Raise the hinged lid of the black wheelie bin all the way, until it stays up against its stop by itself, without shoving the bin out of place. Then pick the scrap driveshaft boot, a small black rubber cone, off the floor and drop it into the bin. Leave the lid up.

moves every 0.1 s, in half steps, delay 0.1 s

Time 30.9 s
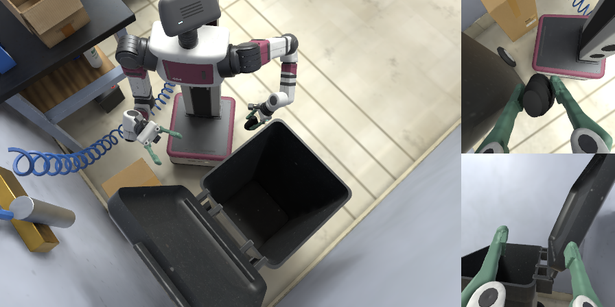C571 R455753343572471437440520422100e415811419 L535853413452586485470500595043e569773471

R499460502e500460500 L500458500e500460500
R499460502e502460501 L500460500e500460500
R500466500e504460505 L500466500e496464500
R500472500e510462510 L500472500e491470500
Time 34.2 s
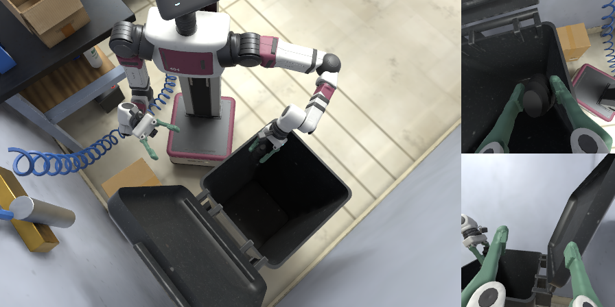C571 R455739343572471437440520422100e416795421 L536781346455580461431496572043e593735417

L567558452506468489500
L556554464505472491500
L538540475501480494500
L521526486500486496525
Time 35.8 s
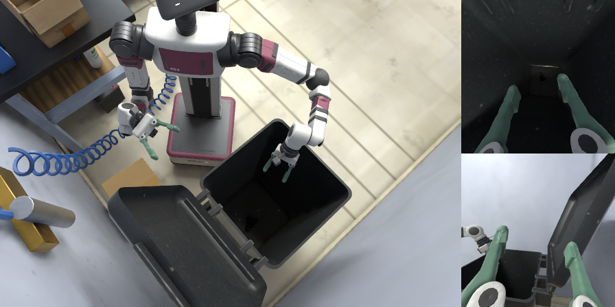C571 R455739343572471437440520422100e416795421 L553795333474585454413500550068e589750414

L488442501
L486426501
L483416502
L483422502
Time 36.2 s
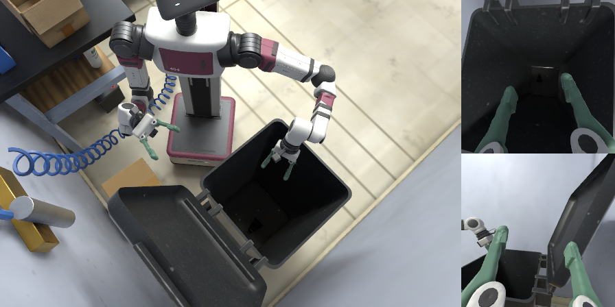C571 R455739343572471437440520422100e416795421 L550783333474585454413500549084e592740411

L486434501
L489454499
L494472499500500500500
L497488501
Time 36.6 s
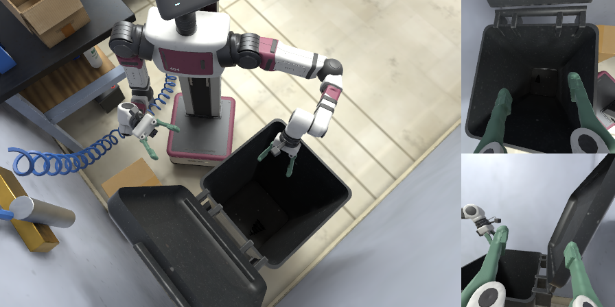C571 R455739343572471437440520422100e416795421 L547768333474585454413500549100e593729409

hold
L500500500
hold
hold
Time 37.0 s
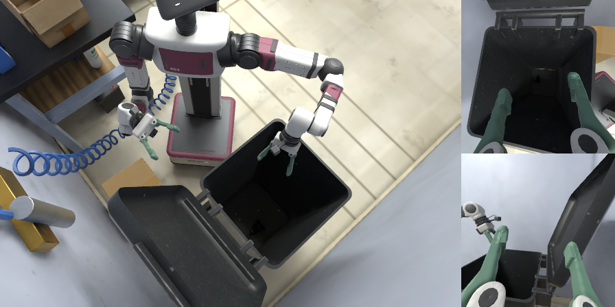C571 R455739343572471437440520422100e416795421 L547767334474585454413500549100e593727409

hold
hold
hold
hold
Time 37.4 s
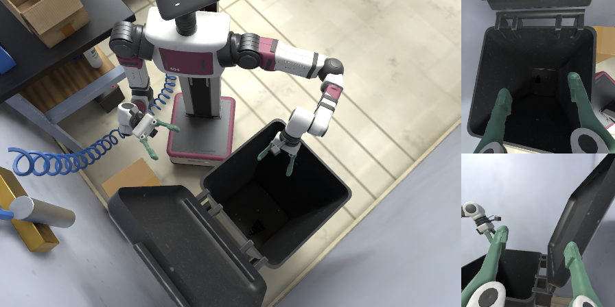C571 R455739343572471437440520422100e416795421 L547767333474585454413500549100e593727409

hold
hold
hold
hold
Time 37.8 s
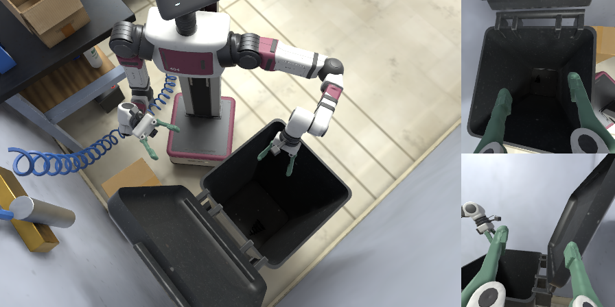C571 R455739343572471437440520422100e416795421 L547767333474585454413500549100e593727409

done
